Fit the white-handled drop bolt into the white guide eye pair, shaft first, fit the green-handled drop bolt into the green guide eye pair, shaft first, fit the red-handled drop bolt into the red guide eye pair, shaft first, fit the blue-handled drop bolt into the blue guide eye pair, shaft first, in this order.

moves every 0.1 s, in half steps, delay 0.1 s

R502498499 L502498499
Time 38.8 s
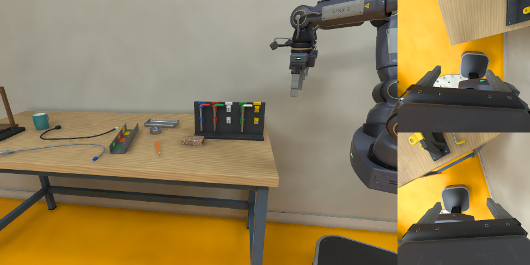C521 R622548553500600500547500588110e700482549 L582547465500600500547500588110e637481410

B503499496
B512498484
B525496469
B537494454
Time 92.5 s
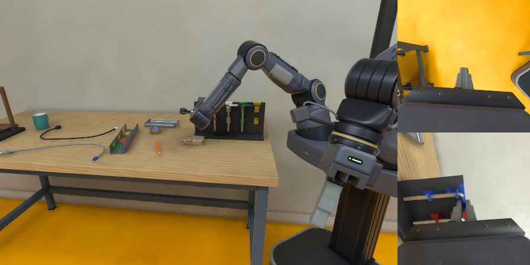C521 R506577551512500599500400500010e549517496 L545571333464591478533534588000e629497390

hold
hold
R502502501500500500511
hold
hold
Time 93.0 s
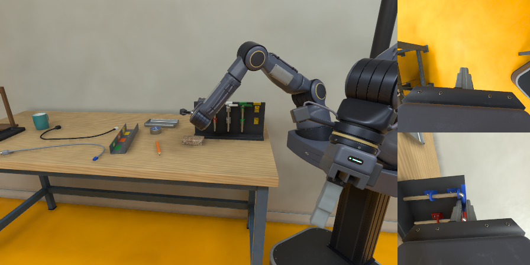C521 R506577551512500599500400500010e549517496 L545571333464591478533534588000e629496390

hold
R501498502
hold
hold
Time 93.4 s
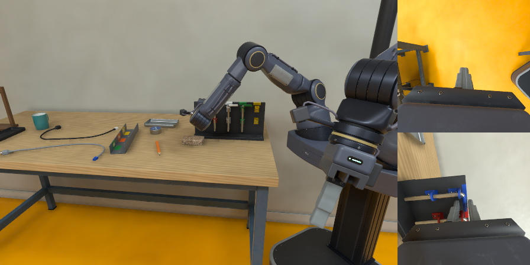C521 R506578551512500599500400500021e549518496 L545571333464591478533534588000e629497390

hold
R499498477 L502498501500500500521
R497494453
R495480440
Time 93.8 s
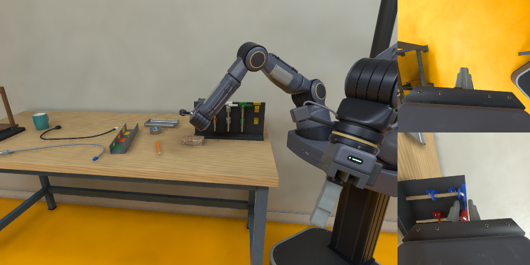C521 R505578548512500599500400500021e549518495 L545570333464591478533534588000e629497390

R496466444
R496464457
R499470470
R500484485 L501498502
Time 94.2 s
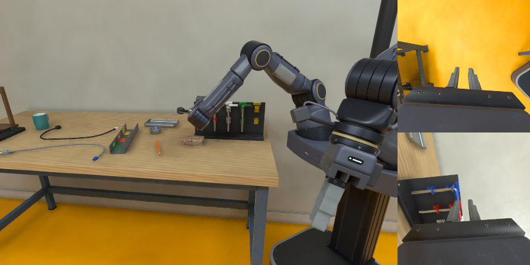C521 R504571537512500599500400500021e552516491 L545571333464591478533534588021e629497389

R501494496
R502498501
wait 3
L504498501
hold
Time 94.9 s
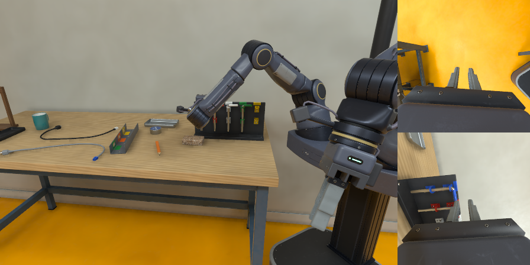C521 R504570536512500599500400500021e553516490 L545571333464591478533534588021e629496390

hold
hold
hold
hold
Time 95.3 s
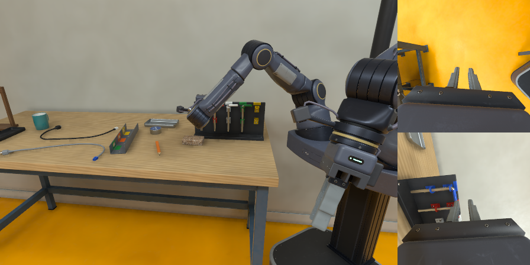C521 R504570536512500599500400500021e553516490 L545571333464591478533534588021e629496390

hold
hold
hold
hold
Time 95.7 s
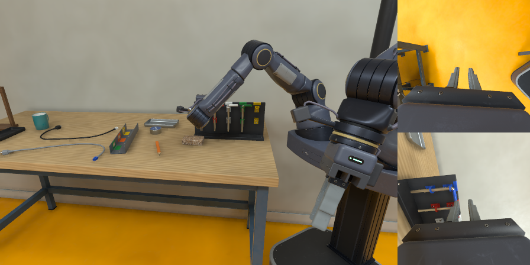C521 R504570536512500599500400500021e553516490 L545570333464591478533534588021e629496390

done
